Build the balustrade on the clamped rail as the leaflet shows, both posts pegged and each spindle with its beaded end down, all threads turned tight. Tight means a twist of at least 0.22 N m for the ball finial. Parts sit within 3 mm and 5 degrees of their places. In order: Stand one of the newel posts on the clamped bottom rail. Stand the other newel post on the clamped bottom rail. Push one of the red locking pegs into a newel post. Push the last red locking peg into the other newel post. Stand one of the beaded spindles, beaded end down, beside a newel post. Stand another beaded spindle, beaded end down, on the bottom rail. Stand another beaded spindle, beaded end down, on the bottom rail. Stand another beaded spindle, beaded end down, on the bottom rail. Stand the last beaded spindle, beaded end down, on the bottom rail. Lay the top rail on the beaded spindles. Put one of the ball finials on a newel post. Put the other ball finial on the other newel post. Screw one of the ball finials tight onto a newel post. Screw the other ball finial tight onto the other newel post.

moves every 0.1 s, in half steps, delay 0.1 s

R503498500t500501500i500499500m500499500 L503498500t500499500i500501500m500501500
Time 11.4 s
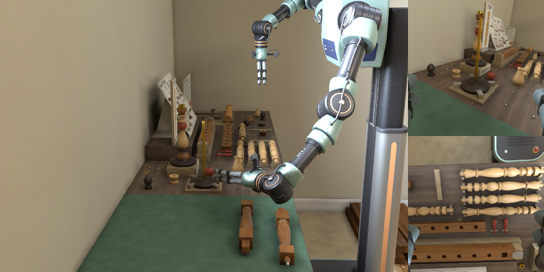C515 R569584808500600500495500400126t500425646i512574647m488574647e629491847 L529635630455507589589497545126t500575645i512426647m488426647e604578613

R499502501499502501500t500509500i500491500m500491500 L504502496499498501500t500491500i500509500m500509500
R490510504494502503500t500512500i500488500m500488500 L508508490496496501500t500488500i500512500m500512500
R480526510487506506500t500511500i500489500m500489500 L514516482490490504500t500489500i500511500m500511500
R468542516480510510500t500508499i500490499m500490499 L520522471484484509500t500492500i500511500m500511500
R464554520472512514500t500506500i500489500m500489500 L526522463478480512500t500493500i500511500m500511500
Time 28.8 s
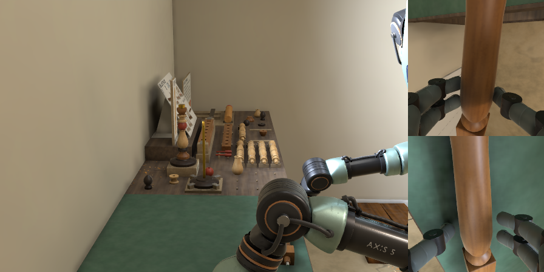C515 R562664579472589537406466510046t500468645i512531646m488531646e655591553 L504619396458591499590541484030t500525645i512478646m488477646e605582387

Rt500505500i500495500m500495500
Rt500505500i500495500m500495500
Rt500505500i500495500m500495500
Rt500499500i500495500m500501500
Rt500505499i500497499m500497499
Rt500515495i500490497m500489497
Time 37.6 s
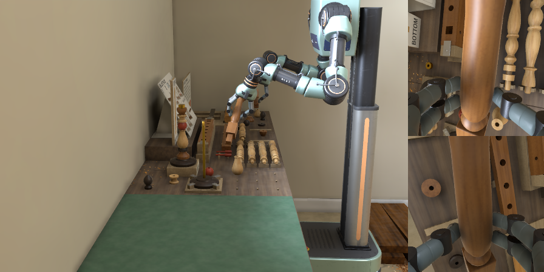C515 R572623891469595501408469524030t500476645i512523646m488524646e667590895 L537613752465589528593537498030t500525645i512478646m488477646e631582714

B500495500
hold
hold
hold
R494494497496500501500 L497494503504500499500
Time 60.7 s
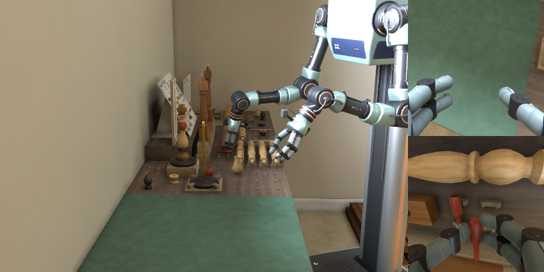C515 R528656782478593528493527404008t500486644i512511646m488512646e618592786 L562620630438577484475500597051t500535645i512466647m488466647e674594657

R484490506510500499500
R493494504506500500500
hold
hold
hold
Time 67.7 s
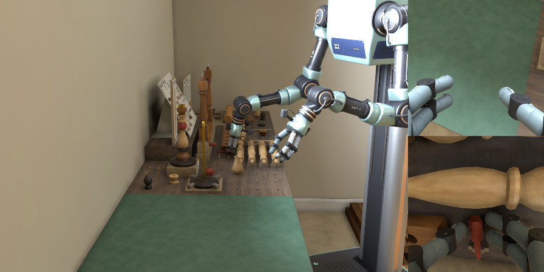C515 R532665792477595522492521402019t500482646i512517647m488518647e621592795 L562620630438577484475500597051t500535645i512466647m488466647e674594657

Rt500505500i500494500m500495500
R501498501t500501500i500497500m500495500
Rt500505498i500495498m500496499
Rt500515493i500488495m500490495
Rt500524488i500482492m500483492
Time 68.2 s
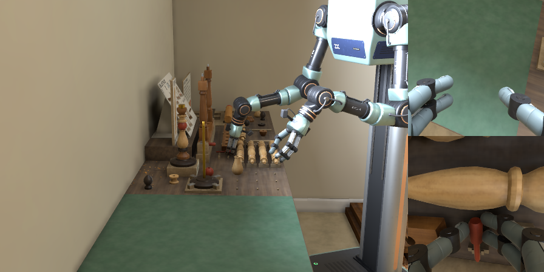C515 R531666792477595522492520402012t500485646i512513647m488514647e620592795 L562620630438577484475500597051t500535645i512466647m488466647e674594657

Rt500525486i500481490m500482491
R501492501t500525487i500480491m500481492
R503482503t500524487i500480490m500481491
R505466512503500500500
R507450523
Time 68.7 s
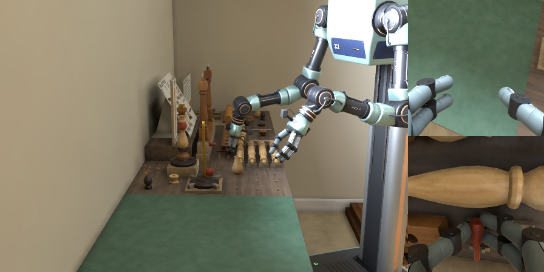C515 R531665792477595522492521402008t500487645i512512647m488513646e621592796 L562620630438577484475500597051t500535645i512466647m488466647e674594657

R512440540504498499500
R516438559504498499500
R516446577504500499500
R515458587504500499500
R511472593504498499500
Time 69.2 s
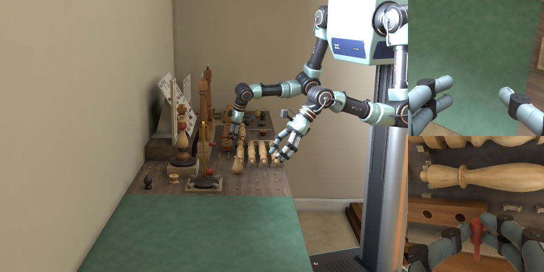C515 R535650805477594525493524403008t500487645i512512647m488513646e625589810 L562620630438577484475500597051t500535645i512466647m488466647e674594657

R510482597504498499500
R508494598504500499500
R507500602504500499500
R503506601504500499500
R500510598
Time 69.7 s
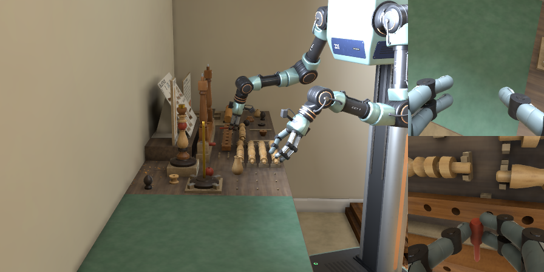C515 R537646832478593529494528404008t500487645i512512647m488513646e626578832 L562620630438577484475500597051t500535645i512466647m488466647e674594657

R498514599504500502500
R494514600504498502500
R490516599504498502500
R487516596504500502500
R488516587504500502500
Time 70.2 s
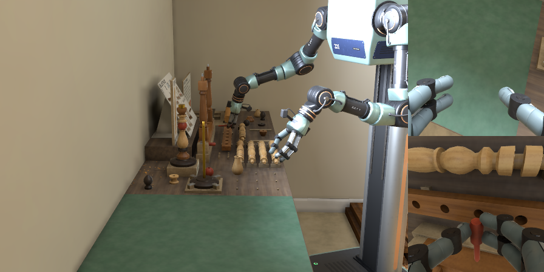C515 R535651859478592532495531405008t500487645i512512647m488513646e623569841 L562620630438577484475500597051t500535645i512466647m488466647e674594657

R485514576506500503500
R489510556
R493504531
R498500513
R503498503
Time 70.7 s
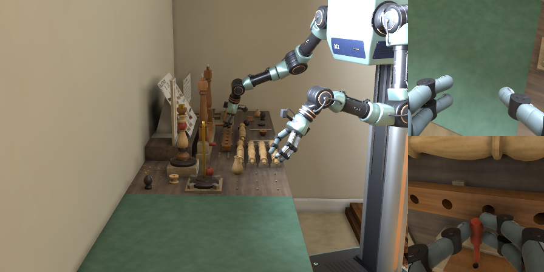C515 R532655877477591534494534406008t500487645i512512647m488513646e616568839 L562620630438577484475500597051t500535645i512466647m488466647e674594657

hold
R501496499
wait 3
R502496496
hold
hold
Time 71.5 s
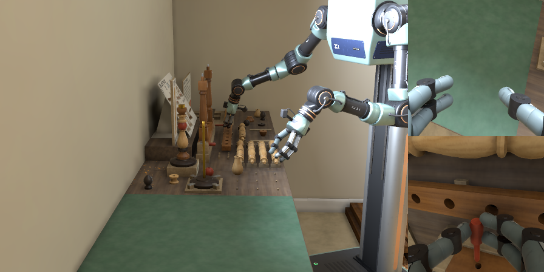C515 R532655877477591534494534406008t500487645i512512647m488513646e616568839 L562620630438577484475500597051t500535645i512466647m488466647e674594657

hold
R500496500501498501500
R497496500501496501500
R496494501
R494494500500498500500
R492496500500498500500
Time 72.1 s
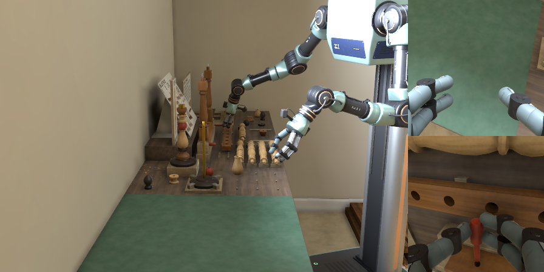C515 R531654878476591534496534406008t500487645i512512647m488513646e615568839 L562620630438577484475500597051t500535645i512466647m488466647e674594657

R492498500
R492498500
R492496500
R492496500
R490496498
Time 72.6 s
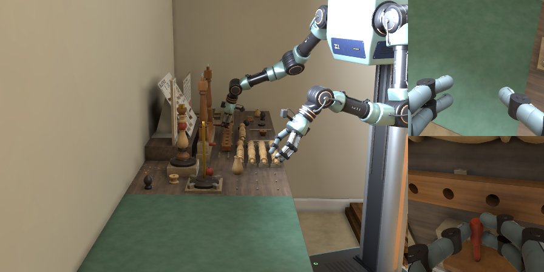C515 R528654878476591534497534406008t500487645i512512647m488513646e612569837 L562620630438577484475500597051t500535645i512466647m488466647e674594657

R492498500
R492496500
R492498500
R490498498
R492498500
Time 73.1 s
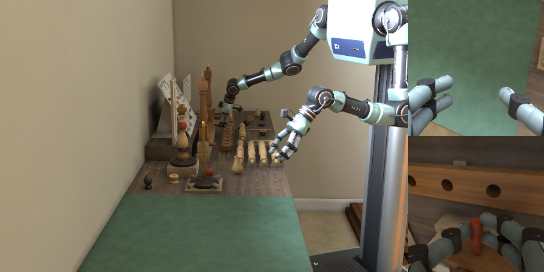C515 R525654878476591534497534406008t500487645i512512647m488513646e608569834 L562620630438577484475500597051t500535645i512466647m488466647e674594657

R492496500
R492496500
R492496500
R492498500
R492498500
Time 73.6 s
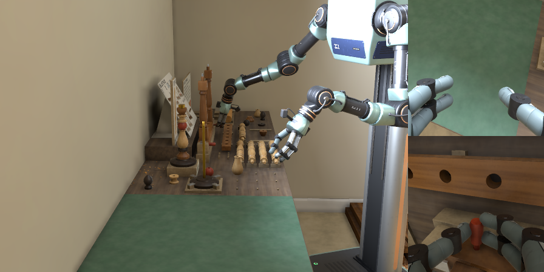C515 R522654878476591534497534406008t500487645i512512647m488513646e604568832 L562620630438577484475500597051t500535645i512466647m488466647e674594657

R492496500
R492496500
R492498500
R493498498
R496496498
